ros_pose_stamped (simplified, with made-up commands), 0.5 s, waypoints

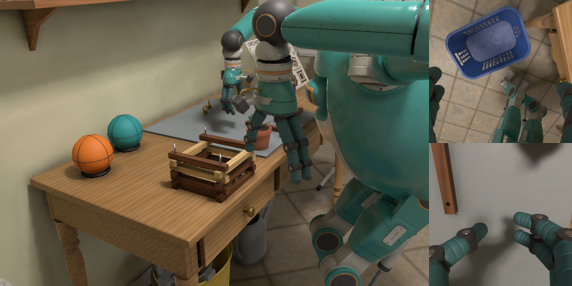R 398 -251 100, 0 1 -100, 53 85 1, 29, tips 0 -24 145, 12 23 147, -12 22 147. L 310 423 219, 0 -1 -100, 56 -83 1, 126, tips 0 75 145, 12 -74 147, -12 -74 147. Base. Camera 359 1049 514, 8 -92 -39, -100 -7 -5
right_pose: {position: {x: 0.3979, y: -0.2505, z: 0.1001}, orientation: {x: -0.274, y: -0.962, z: -0.004, w: 0.002}}
right_gripper: {position: 0.0290}
right_thumb: {thumb_x: 0.0000, thumb_y: -0.0236, thumb_z: 0.1455}
right_index: {index_x: 0.0115, index_y: 0.0228, index_z: 0.1470}
right_middle: {middle_x: -0.0115, middle_y: 0.0223, middle_z: 0.1468}
left_pose: {position: {x: 0.3099, y: 0.4234, z: 0.2188}, orientation: {x: 0.956, y: 0.293, z: 0.000, w: 0.003}}
left_gripper: {position: 0.1261}
left_thumb: {thumb_x: 0.0000, thumb_y: 0.0751, thumb_z: 0.1454}
left_index: {index_x: 0.0115, index_y: -0.0740, index_z: 0.1466}
left_middle: {middle_x: -0.0115, middle_y: -0.0740, middle_z: 0.1466}
base: {forward: 0.0000, left: 0.0000, turn_left: 0.000}

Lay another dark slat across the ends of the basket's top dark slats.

right_pose: {position: {x: 0.3883, y: -0.3594, z: 0.0763}, orientation: {x: -0.294, y: -0.956, z: 0.002, w: 0.003}}
right_gripper: {position: 0.0294}
right_thumb: {thumb_x: 0.0000, thumb_y: -0.0241, thumb_z: 0.1454}
right_index: {index_x: 0.0115, index_y: 0.0229, index_z: 0.1469}
right_middle: {middle_x: -0.0115, middle_y: 0.0224, middle_z: 0.1468}
left_pose: {position: {x: 0.3100, y: 0.4236, z: 0.2188}, orientation: {x: 0.956, y: 0.293, z: 0.000, w: 0.003}}
base: {forward: -0.0002, left: -0.0001, turn_left: 0.000}
